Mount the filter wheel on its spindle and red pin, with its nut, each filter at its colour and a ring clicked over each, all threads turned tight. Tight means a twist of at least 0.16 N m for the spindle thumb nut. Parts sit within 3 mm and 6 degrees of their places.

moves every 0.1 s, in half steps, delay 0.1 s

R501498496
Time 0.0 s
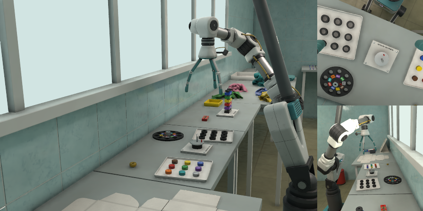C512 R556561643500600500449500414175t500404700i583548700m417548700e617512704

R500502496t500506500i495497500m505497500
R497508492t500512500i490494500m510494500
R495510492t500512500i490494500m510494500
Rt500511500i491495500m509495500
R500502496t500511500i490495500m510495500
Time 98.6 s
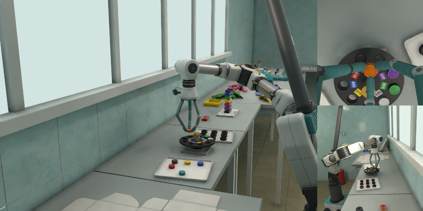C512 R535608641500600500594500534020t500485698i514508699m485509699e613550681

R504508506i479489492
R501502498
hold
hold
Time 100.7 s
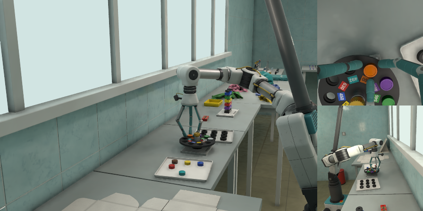C512 R536615644500600501594500534034t500477699i520511699m480512699e615553683

R499464487t500499500
R494442461
R488430431500498500500
R484438399
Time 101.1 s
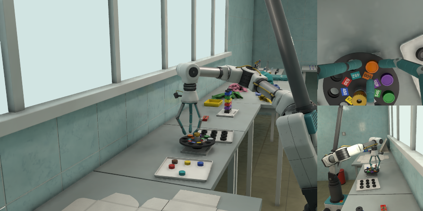C512 R536612643500600500594500534036t500476700i521512699m479512699e614551682

R481458379e440464451
R481480368
R478496365
R478506365
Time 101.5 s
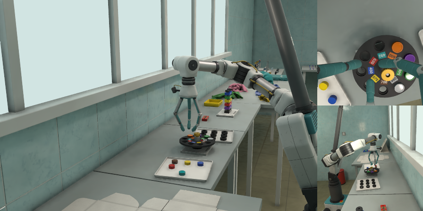C512 R532602624500600501594500535036t500476699i521512699m479512699e604544674

R477512366
R479520367
R481524368
R481530368e431500424
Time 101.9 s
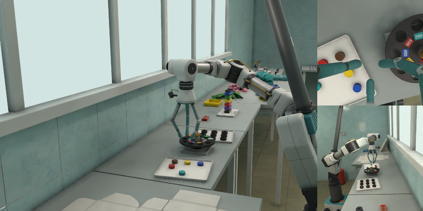C512 R529604604500600501594499535036t500476699i521512699m479512699e591542662

R481532368
R480536370
R478540374
R480546385
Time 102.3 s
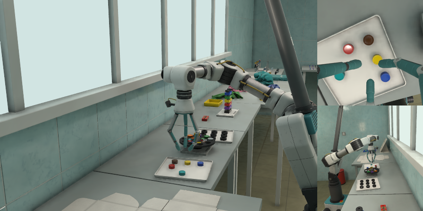C512 R524610579500600501594499535036t500476699i521512699m479512699e579542648

R484546399
R491542430
R495532457
R499520480
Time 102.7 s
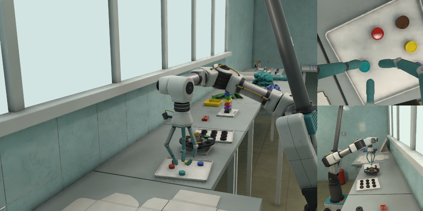C512 R521618561500600501594499535036t500476699i521512699m479512699e570545635

hold
hold
hold
hold
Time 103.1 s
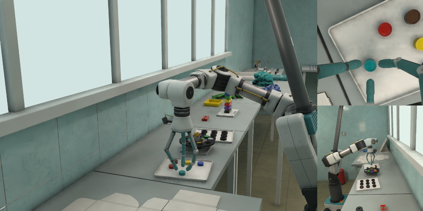C512 R521621559500600500594500535036t500476699i521512699m479512699e569546634

hold
R500508500
R500518500
R498524499
R498522499t500503500i498499500m502498500
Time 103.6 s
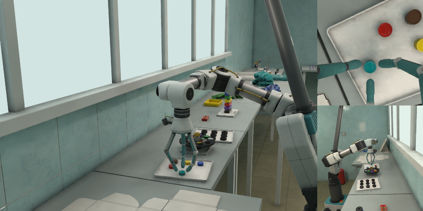C512 R521623559500600500594500535036t500476699i521512699m479512699e569547634

R501514498t500505500i496498500m504497500
R503508499t500505500
Rt500505500i496498500m504498500
R501500498t500505500i496498500m504498500
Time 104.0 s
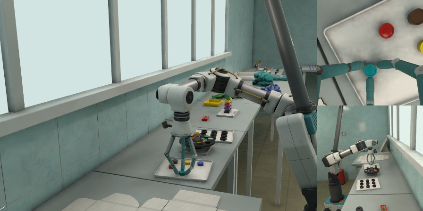C512 R521625559500600500594500535027t500481699i517510699m483510699e568549634

Rt500505500i496498500m504498500
Rt500501500i499499500m500499500
Rt500506498i492495497m508495497
Rt500512495i484490493m516490493
Rt500517494i479488491m522487491
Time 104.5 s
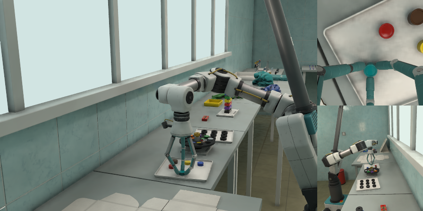C512 R521625559500600500594500535021t500484699i515509699m485509699e568549634

R501500498
Rt500515495m521488492
hold
hold
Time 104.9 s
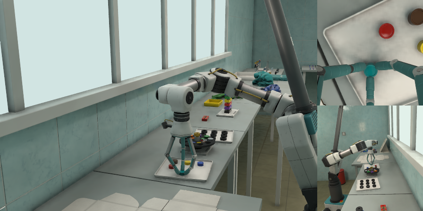C512 R521626559500600500594500535020t500485699i514509699m485509699e568549634

R503488508
R504478523
R507464554500496500500
R510456583500492500500e539484565
R512454608500482500500
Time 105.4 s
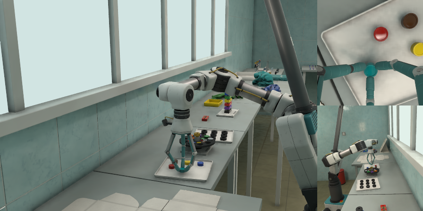C512 R521624562500600500594500535020t500485699i514509699m486509699e570548637

R514456619500472500500
R515460622500462500500
R514462624501458498500
R514464624503456499500
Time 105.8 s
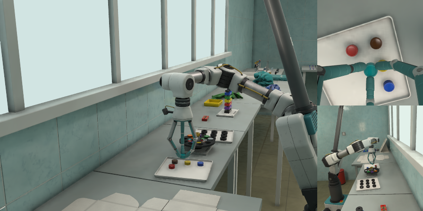C512 R523616580500600500589500545020t500485699i514509699m486509699e579546652

R512466623503454499500
R512470623502454501500e562512567
R513474625500456500500e563512563
R514478628501458498500
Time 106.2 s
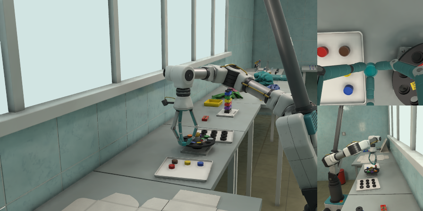C512 R525610602500600500574500567020t500485699i514509699m486509699e590548665

R513484625501462498500
R511494616503470499500
R510506601502480501500
R509516570
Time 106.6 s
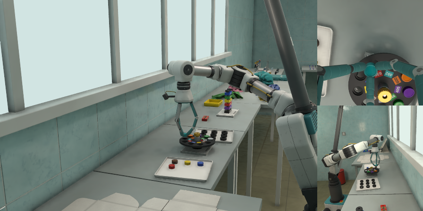C512 R527607624500600500555500583020t500485699i514509699m486509699e601551675

R506520541
R502514516m521489492
hold
hold
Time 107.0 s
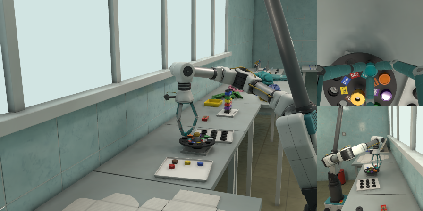C512 R529610636500600500550500587020t500485699i514509699m486509699e605554679

hold
R500506494
R502514494
R502518494
R501518496
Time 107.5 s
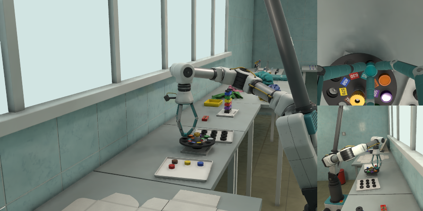C512 R529612636500600500550500587020t500485699i514509699m486509699e605554679

R501512496
R501510498t500511496i484492494m516491494
R501504498t500504499i495497498m506497498
R501502498t500499500i501500500m499500500
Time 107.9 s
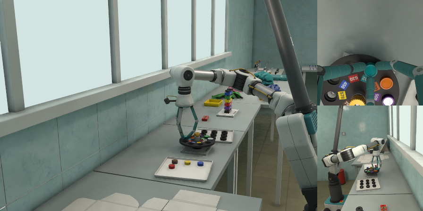C512 R529615636500600500550500587020t500485699i514509699m486509699e605556680

Rt500499500i501500500m499501500
Rt500498500i501501500m499501500
Rt500498500i502501500m498501500
Rt500494500i505503500m495502500
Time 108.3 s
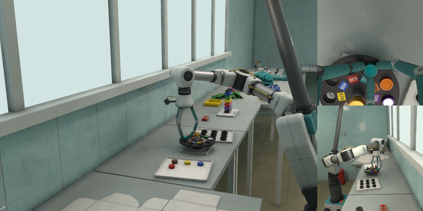C512 R529615636500600500550500587024t500483699i516510699m484510699e605556680

Rt500494500i504502500
Rm497501500
hold
R500492494
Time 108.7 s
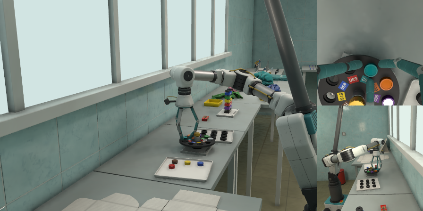C512 R529615636500600500550500587035t500477699i521512699m479512699e605556680

R498478489t500499500
R492466467e483480483
R482460435
R475468404
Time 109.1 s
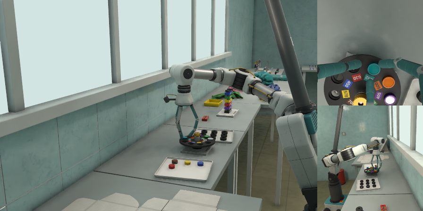C512 R528612634500600500550500586036t500476699i521512699m479512699e604554679

R470478383
R467492375
R468500374
R467508375e432494433
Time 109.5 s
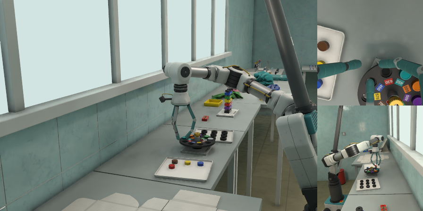C512 R523609615500600501550499587036t500476699i521512699m479512699e594550669

R467514375e433498429
R466520377e435500425
R467528375
R470534385
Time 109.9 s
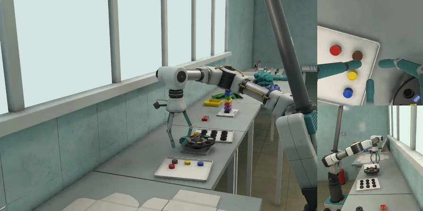C512 R517611594500600501550499587036t500476699i521512699m479512699e581549656

R473538397
R480538424
R487534452
R494526476
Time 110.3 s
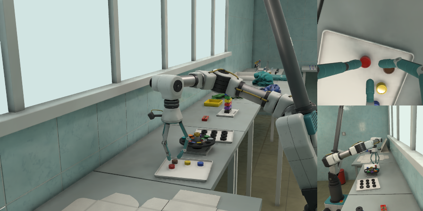C512 R512618577500600501550499587036t500476699i521512699m479512699e572551644

hold
hold
hold
hold
R501508498
